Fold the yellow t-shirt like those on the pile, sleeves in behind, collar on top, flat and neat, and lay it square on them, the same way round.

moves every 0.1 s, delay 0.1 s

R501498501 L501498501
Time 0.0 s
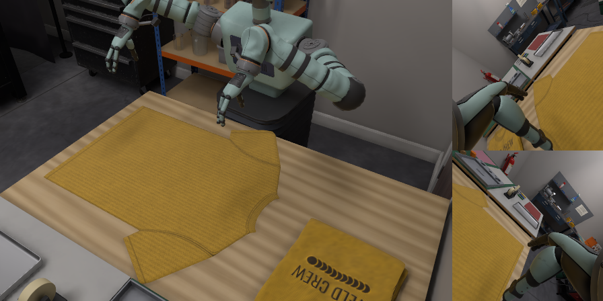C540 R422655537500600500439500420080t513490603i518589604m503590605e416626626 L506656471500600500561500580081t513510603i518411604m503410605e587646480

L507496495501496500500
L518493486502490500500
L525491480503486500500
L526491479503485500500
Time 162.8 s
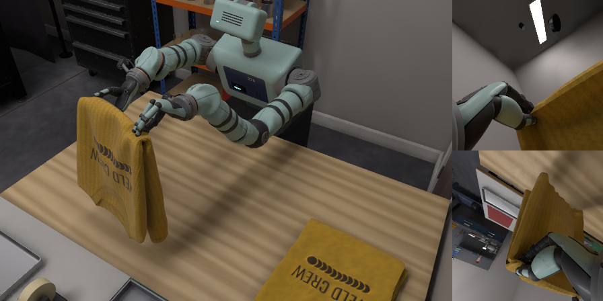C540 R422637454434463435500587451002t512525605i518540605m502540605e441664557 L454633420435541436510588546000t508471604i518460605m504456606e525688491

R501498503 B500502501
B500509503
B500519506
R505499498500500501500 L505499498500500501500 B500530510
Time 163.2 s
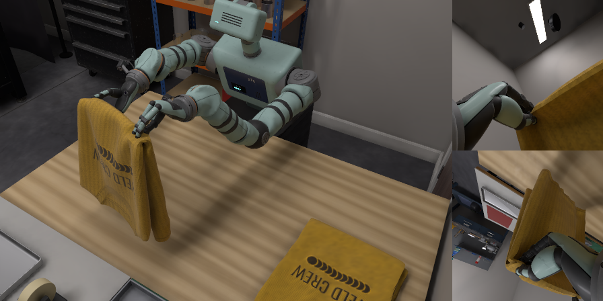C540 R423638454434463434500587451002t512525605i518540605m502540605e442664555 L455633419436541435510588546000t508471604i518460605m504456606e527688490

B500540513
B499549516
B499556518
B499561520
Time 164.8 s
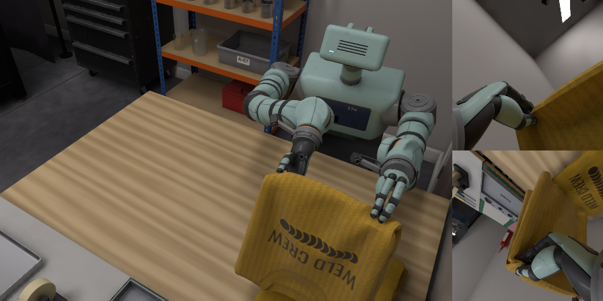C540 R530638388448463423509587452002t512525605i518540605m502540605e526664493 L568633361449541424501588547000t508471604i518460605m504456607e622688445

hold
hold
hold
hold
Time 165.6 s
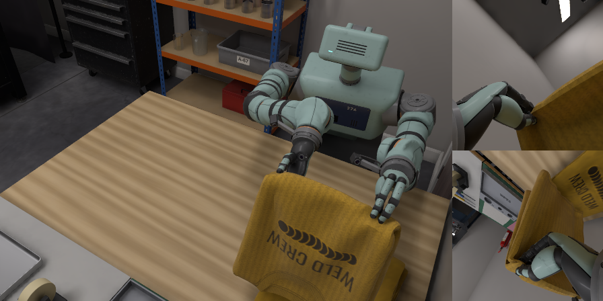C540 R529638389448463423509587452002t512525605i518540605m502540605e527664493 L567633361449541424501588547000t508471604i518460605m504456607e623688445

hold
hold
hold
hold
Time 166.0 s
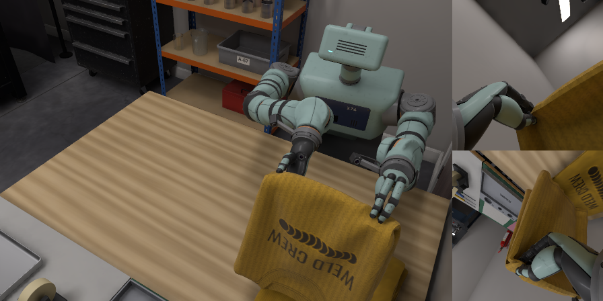C540 R529638389448463423509587452002t512525605i518540605m502540605e527664493 L567633361449541424501588547000t508471604i518460605m504456607e623688445

hold
hold
hold
hold
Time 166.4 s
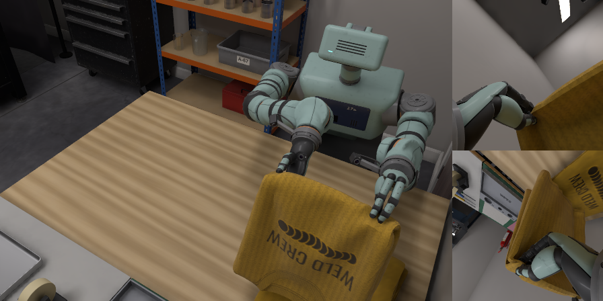C540 R529638389448463423509587452002t512525605i518540605m502540605e527664493 L567633361449541424501588547000t508471604i518460605m504456607e623688445

hold
hold
hold
hold
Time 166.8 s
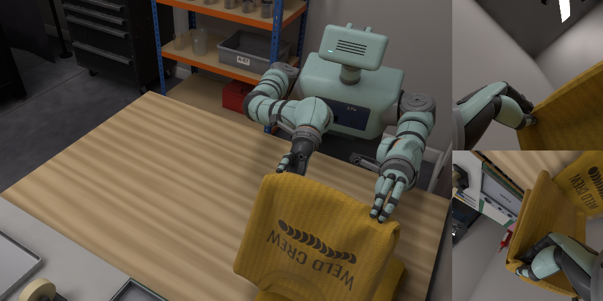C540 R529638389448463423509587452002t512525605i518540605m502540605e527664493 L567633361449541424501588547000t508471604i518461605m504456607e623688445

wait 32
Lt508467484
hold
hold
hold
hold
hold
hold
hold
hold
hold
hold
hold
hold
hold
hold
hold
hold
B503502500
B513508499
B525515497
B532519495
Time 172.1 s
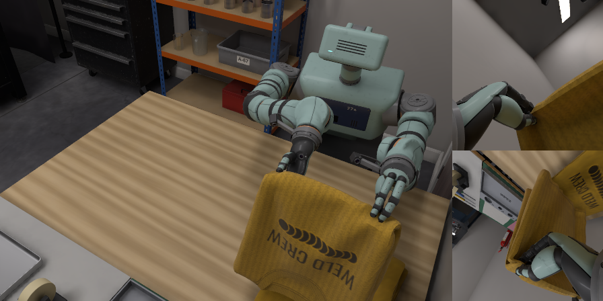C540 R529637388448462423509587451002t512525605i518540605m502540605e527664490 L567632360449540424501589546000t508471604i518461604m504456606e623688443

B531518496
B522513498
hold
hold
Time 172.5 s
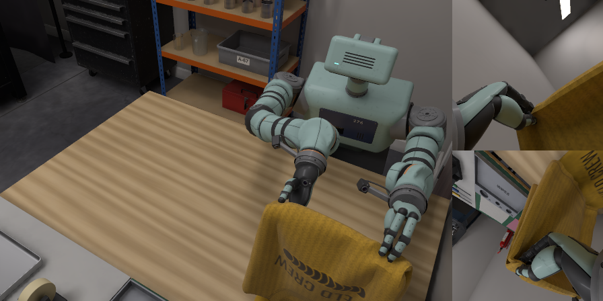C540 R528640370447463423508588453002t512525605i518540605m502540605e528664477 L566635342448542425501588548000t508471604i518461604m504456606e623689428

hold
hold
hold
hold
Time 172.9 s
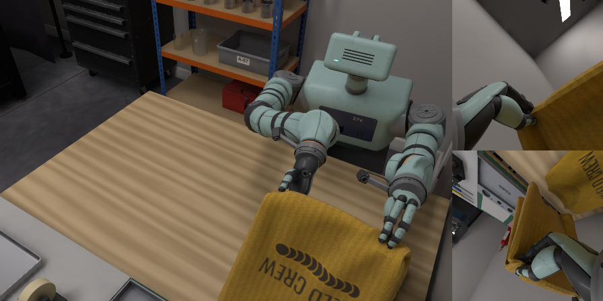C540 R528637374447462424508587451002t512525605i518540605m502540605e527664477 L566632346448540425501589546000t508471604i518461604m504456606e623688428

hold
hold
hold
hold
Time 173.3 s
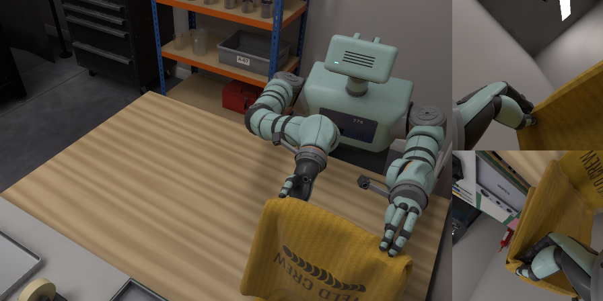C540 R529638373447463424508587452002t512525605i518540605m502540605e528664477 L566633345448541425501588547000t508471604i518461604m504456606e623688428

R500499501
hold
hold
hold
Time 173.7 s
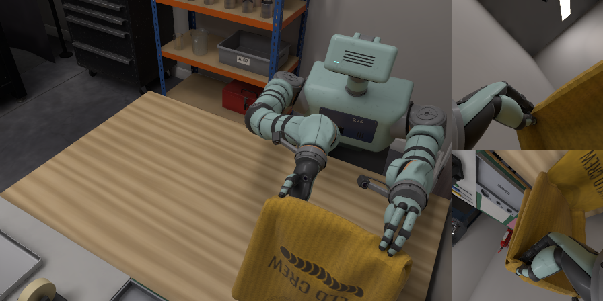C540 R528638373447463424508587452002t512525605i518540605m502540605e528664477 L566633344448541425501588547000t508471604i518461604m504456606e623688428

hold
L501498502
hold
hold
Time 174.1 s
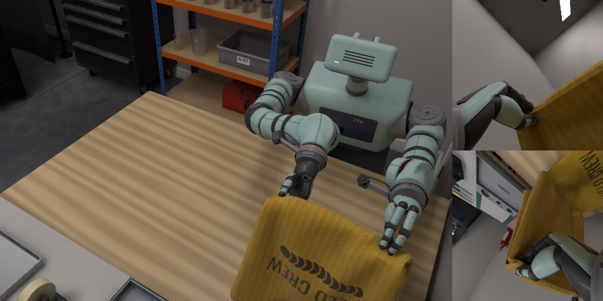C540 R528638373447463424508587452002t512525605i518540605m502540605e528664477 L566633345448541425501588547000t508471605i518461604m504456606e623688428

hold
hold
hold
hold
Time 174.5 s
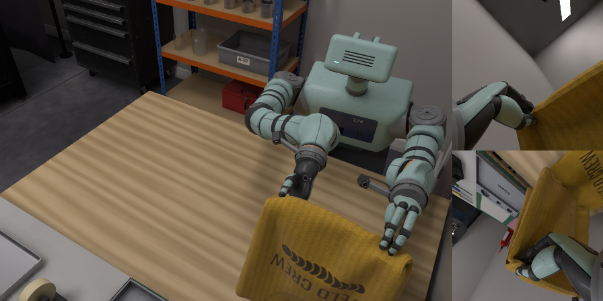C540 R528638373447463424508587452002t512525605i518540605m502540605e528664477 L566633345448541425501588547000t508471605i518461604m504456606e623689428

hold
hold
hold
hold
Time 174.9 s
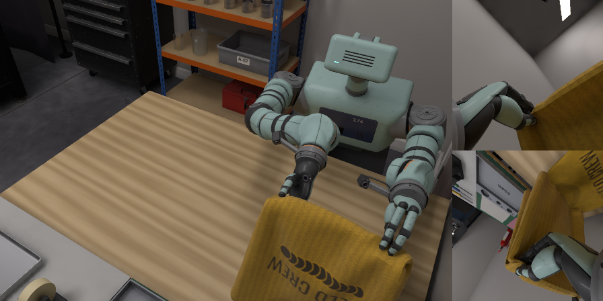C540 R528638373447463424508587452002t512525605i518540605m502540605e528664477 L566633345448541425501588547000t508471605i518461604m504456606e623689428

hold
hold
hold
hold
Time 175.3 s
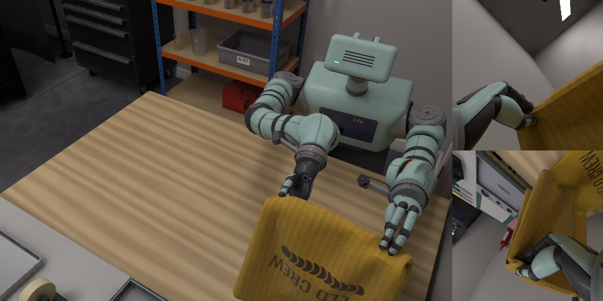C540 R528638373447463424508587452002t512525605i518540605m502540605e528664477 L566633345448541425501588547000t508471605i518461604m504456606e623689428

hold
hold
hold
hold
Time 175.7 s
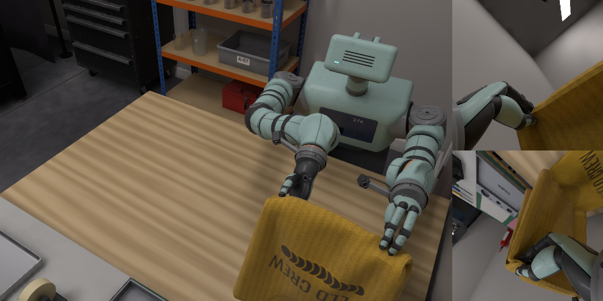C540 R528638373447463424508587452002t512525605i518540605m502540605e528664477 L566633345448541425501588547000t508471605i518461604m504456606e623689428

hold
hold
hold
hold
